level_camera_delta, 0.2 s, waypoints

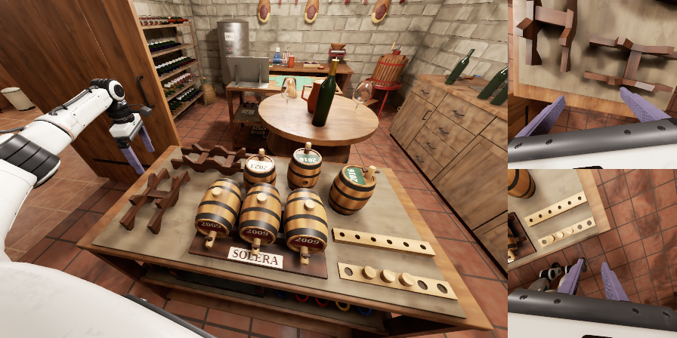R 451 286 16, 0 100 0, 77 0 -64, 42. L -429 421 525, 0 100 0, 18 0 -98, 128. Base. Head 20 42. Camera 555, 0 67 74, 100 0 0

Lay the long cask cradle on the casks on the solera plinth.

R501500500 L501500500500500501500 B500500333 E498500
